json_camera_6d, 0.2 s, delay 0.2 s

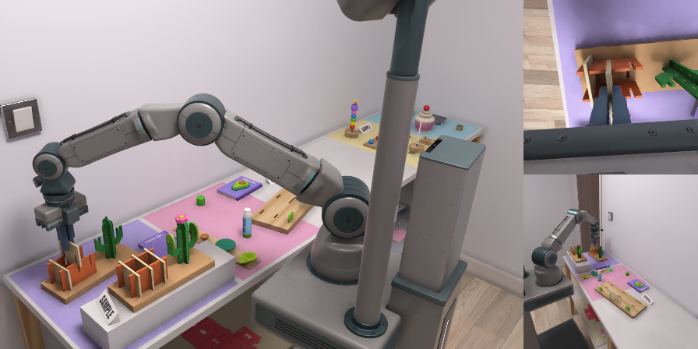R -473 170 1233, -3 90 45, 58 -35 74, 4. Base. Camera 831, 2 -90 -45
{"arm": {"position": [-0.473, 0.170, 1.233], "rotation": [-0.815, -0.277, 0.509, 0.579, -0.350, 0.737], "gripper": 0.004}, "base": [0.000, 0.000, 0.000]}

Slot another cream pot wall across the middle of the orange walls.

{"arm": {"position": [-0.474, 0.204, 1.250], "rotation": [-0.815, -0.277, 0.509, 0.579, -0.350, 0.737], "gripper": 0.000}, "base": [0.000, 0.000, 0.000]}
